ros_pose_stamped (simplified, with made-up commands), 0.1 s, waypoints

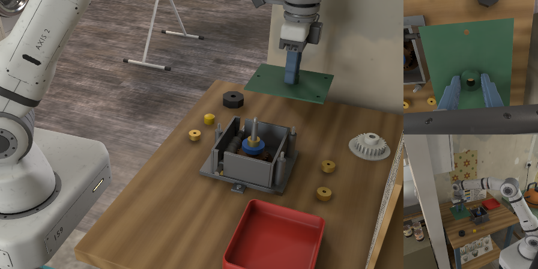R 547 329 992, -1 0 -100, 6 100 0, 31. Base. Camera 641 -534 1412, -27 78 -56, 95 33 0
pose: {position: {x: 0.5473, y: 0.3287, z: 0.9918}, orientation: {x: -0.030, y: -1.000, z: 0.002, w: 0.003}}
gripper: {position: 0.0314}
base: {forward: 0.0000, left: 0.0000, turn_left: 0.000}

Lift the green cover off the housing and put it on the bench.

pose: {position: {x: 0.5533, y: 0.3564, z: 0.8870}, orientation: {x: -0.028, y: -1.000, z: 0.000, w: 0.002}}
gripper: {position: 0.0000}
base: {forward: -0.0002, left: 0.0000, turn_left: 0.000}
